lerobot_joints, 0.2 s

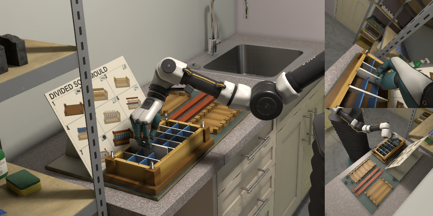R joints 46 2 68 38 -91 -54, 621 -137 104, 5 8 -100, 48 87 9, 0, tips 14 41 124, 24 53 125, 5 55 125, -10 43 56, -22 42 51. Torso joints 451. Base. Camera 328 1241 815, 16 -91 -39, -99 -15 -6
{"j1.pos": 46.0, "j2.pos": 2.0, "j3.pos": 68.5, "j4.pos": 37.6, "j5.pos": -90.6, "j6.pos": -53.6, "grip.pos": 0, "thumb_x.pos": 14.4, "thumb_y.pos": 40.6, "thumb_z.pos": 124.4, "index_x.pos": 24.2, "index_y.pos": 53.2, "index_z.pos": 125.4, "middle_x.pos": 5.3, "middle_y.pos": 55.2, "middle_z.pos": 125.0, "ring_x.pos": -10.0, "ring_y.pos": 43.1, "ring_z.pos": 55.8, "little_x.pos": -21.9, "little_y.pos": 41.5, "little_z.pos": 50.7, "t1.pos": 451.1, "forward.pos": 0.0, "left.pos": 0.0, "turn_left.pos": 0.0}

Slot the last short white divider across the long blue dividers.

{"j1.pos": 44.8, "j2.pos": 1.8, "j3.pos": 67.1, "j4.pos": 37.3, "j5.pos": -87.9, "j6.pos": -55.6, "grip.pos": 0, "thumb_x.pos": 17.0, "thumb_y.pos": 58.4, "thumb_z.pos": 117.6, "index_x.pos": 21.9, "index_y.pos": 45.2, "index_z.pos": 122.4, "middle_x.pos": 5.5, "middle_y.pos": 46.4, "middle_z.pos": 120.6, "ring_x.pos": -10.1, "ring_y.pos": 43.4, "ring_z.pos": 55.6, "little_x.pos": -21.5, "little_y.pos": 41.5, "little_z.pos": 50.6, "t1.pos": 451.1, "forward.pos": -0.1, "left.pos": 0.1, "turn_left.pos": 0.0}
